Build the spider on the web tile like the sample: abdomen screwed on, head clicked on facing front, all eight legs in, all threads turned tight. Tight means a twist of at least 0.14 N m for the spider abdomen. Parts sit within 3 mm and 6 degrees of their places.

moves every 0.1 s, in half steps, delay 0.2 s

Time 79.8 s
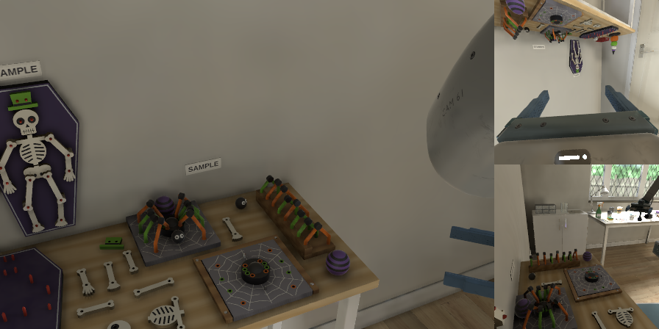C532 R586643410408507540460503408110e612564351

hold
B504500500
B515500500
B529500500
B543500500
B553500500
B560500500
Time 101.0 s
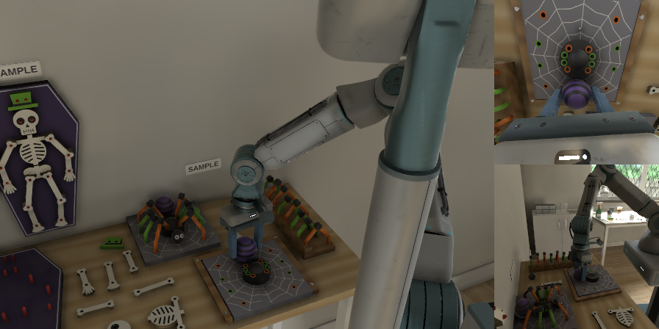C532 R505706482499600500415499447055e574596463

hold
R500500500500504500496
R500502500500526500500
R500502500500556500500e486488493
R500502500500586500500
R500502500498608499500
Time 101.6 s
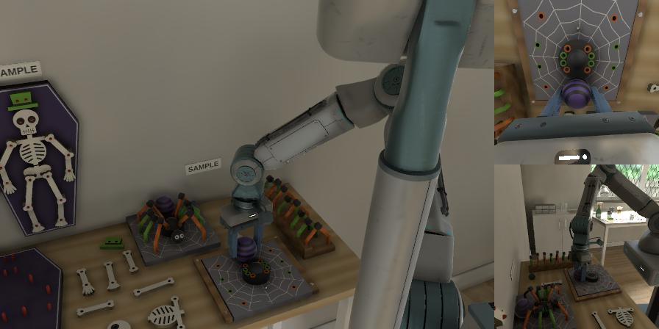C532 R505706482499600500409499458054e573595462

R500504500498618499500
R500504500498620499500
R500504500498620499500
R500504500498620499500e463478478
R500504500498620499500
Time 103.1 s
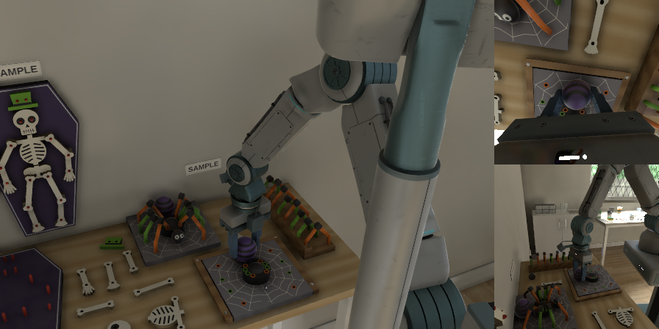C532 R504706483500600501595500532054e544579443

R501504496497620501500
R501504496497620501500
R501504496499620502500
R501504496500620500500
R501504496500620500500e468502482
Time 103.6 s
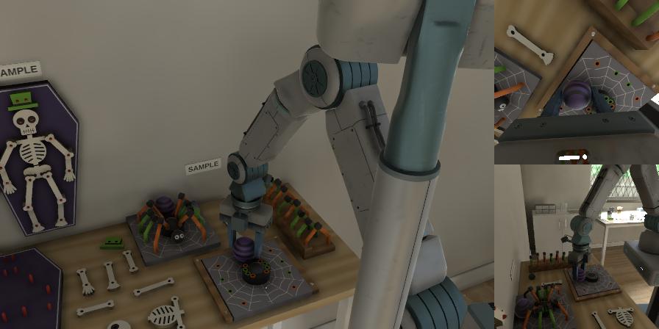C532 R505706483500600500580500440054e535578436

R501504496499620502500
R501504496497620501500
R501504498498620499500
R501504498498620499500
R501506498498620499500
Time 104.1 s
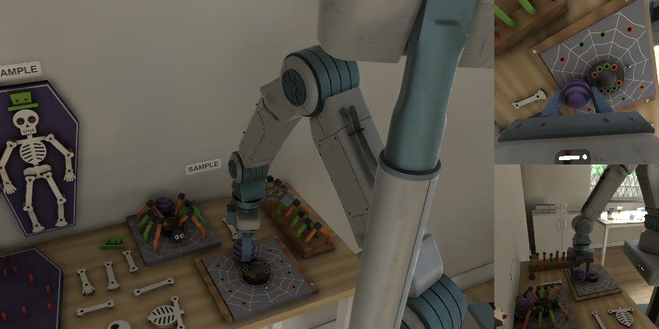C532 R505706482499600500474500403054e526578431

R501506498498612499500
R501504498498572499500
R501504498497528501500
hold
hold
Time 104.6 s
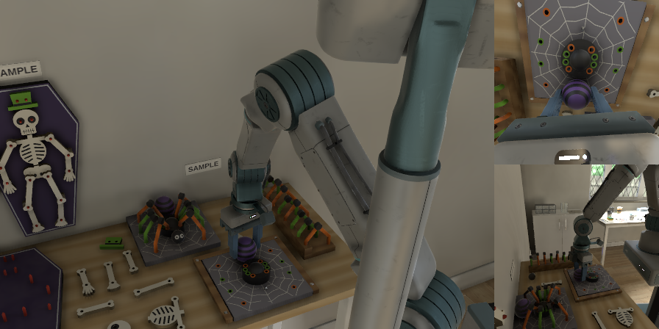C532 R504706482500600501415500447054e519580426

R500500500500500500500
hold
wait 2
R500502500500498500512
R503504499498492499500
R503504499498470499500
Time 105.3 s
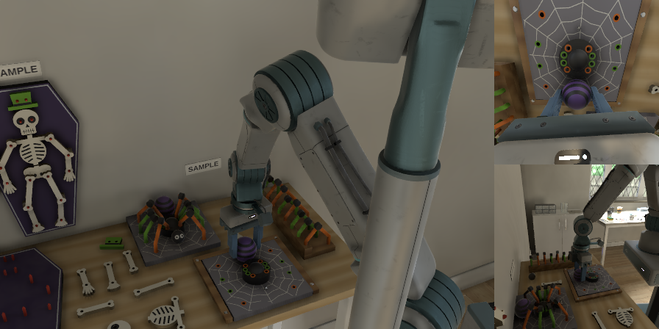C532 R504706482500600501415500447066e519580426

R500500500500446500500
R498498499499416502500
R500498500500394500500
R501498503500382500500
R500496500500380500500
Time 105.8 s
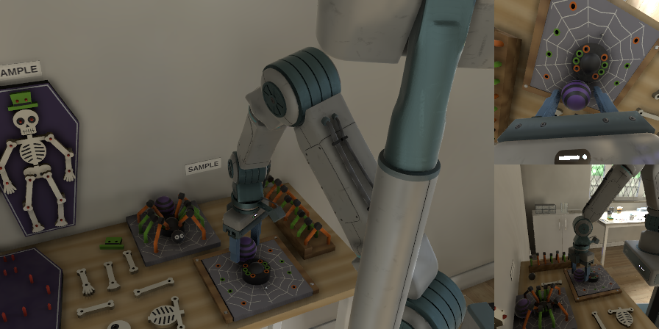C532 R505706482500600500467500406066e524579429

R500498500502380501500
R499498502502382501500
R500500500500382500500
R499500502500380500500
R500500500500380500500
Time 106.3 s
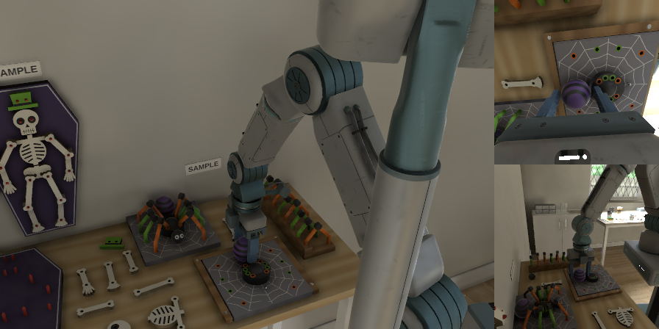C532 R504706482500600500568500426066e532578435

R498500499500380500500e541502528
R498500499500382500500
R500500500500382500500
R500500500500380500500
R500500500500380500500
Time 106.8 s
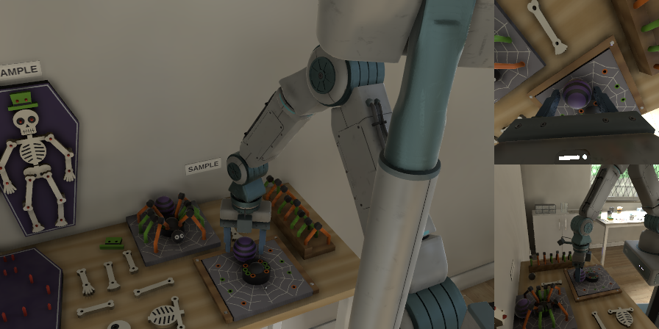C532 R504706482500600500599500514066e542578441

R500500500500382500500
R501500498500382500500
R500500500501380503500
R500500500501380503500
R501500498500380500500
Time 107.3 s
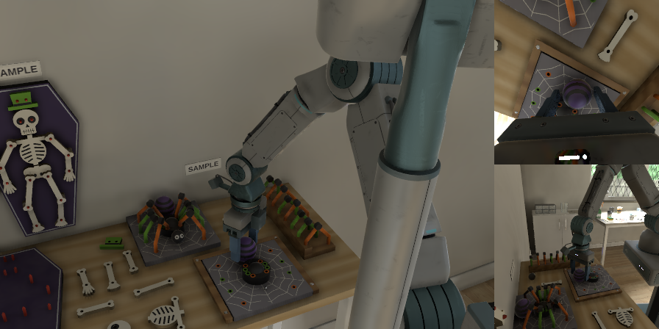C532 R504706482500600500534500594066e551581448

R501500498501380498500
R500500500502382501500
R500500500502382501500e543524529
R501500498502380501500
R500500500500380500500
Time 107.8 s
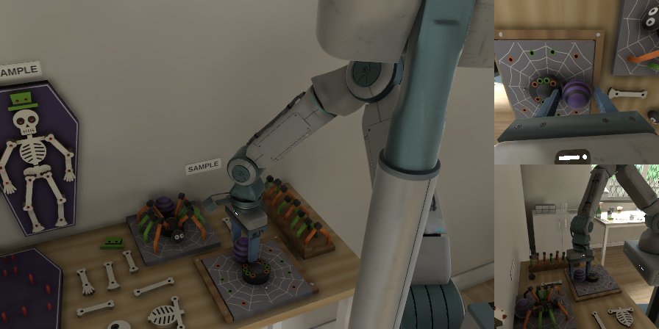C532 R504706482500600500426500567066e561586454

R502500501500382500500
R502500501502382501500
R502500501502380501500
R500500500500388500500
R500500500500428500500
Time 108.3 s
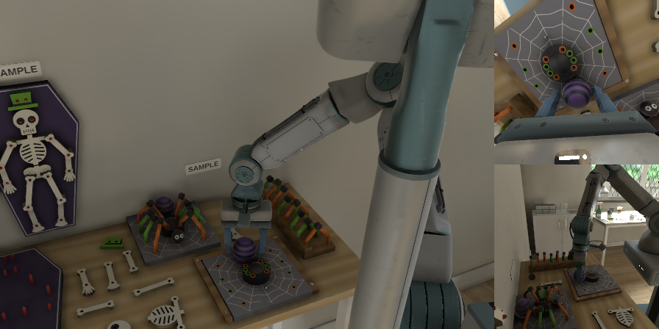C532 R505706482500600500403500477066e571593461

hold
hold
hold
R500502500500500500496
R500500500
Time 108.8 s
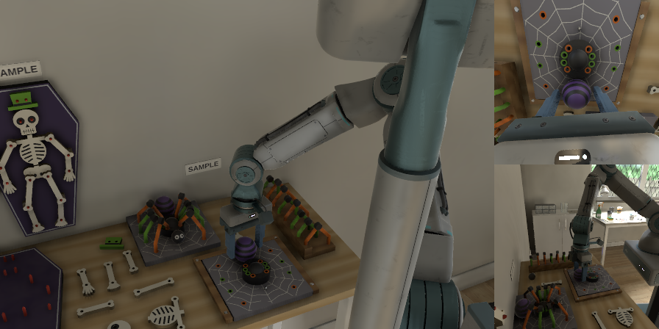C532 R505706482500600500415500447065e573595463

R500500500500500500496
hold
R500500500500500500496
hold
R500500500500500500496
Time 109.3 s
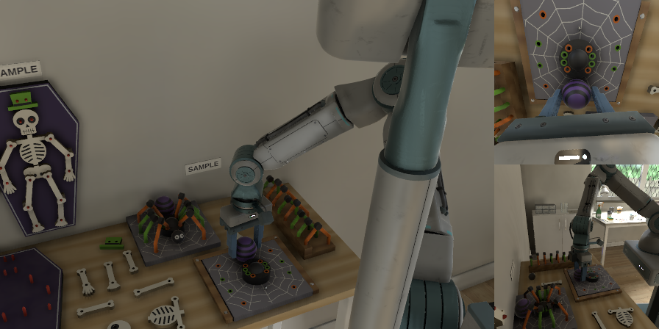C532 R505706482500600500415500447054e573595463

hold
R500500500500504500500
R500500500500528500500
R500502500500556500500
R500502500498584499500e481482487
R500504500498602499500
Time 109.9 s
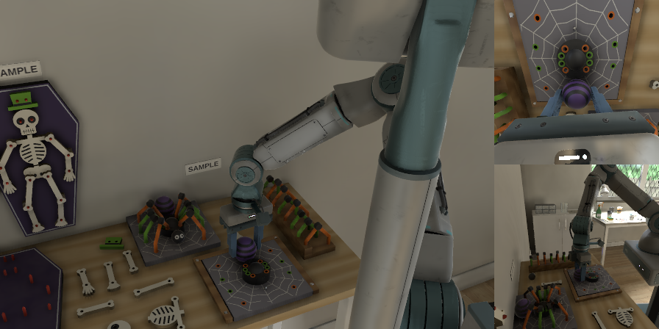C532 R505706482500600500404500472054e572594462

R500504500498612499500
R500504500500614500500
R500504500500616500500
R501504498498616499500
R501504498498614499500e467482479
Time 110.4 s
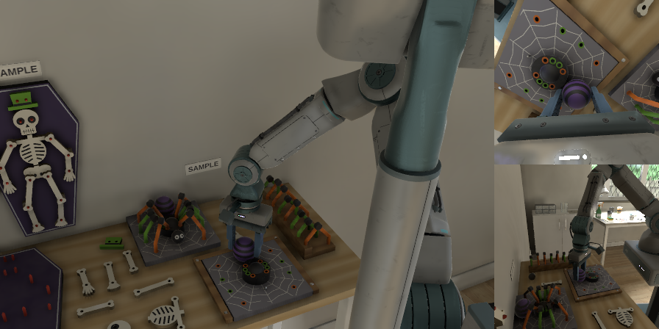C532 R504706482500600500418500558054e563587456

R501504498498614499500
R503504499498614499500
R503504499498616499500
R503504499496616499500
R503504499496614499500
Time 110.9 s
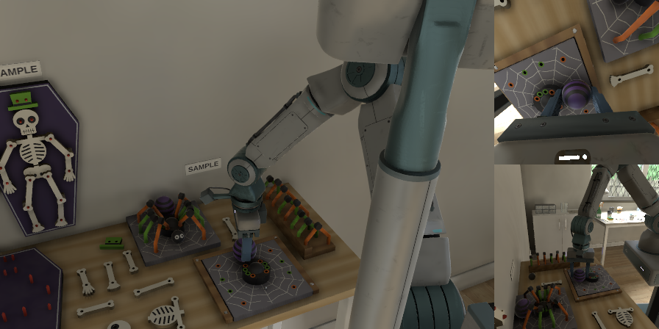C532 R504706483499600501508499600054e554582449

R503504499496614499500
R501504496498616499500
R501504496497616501500
R501504496497614501500
R501504496496614500500
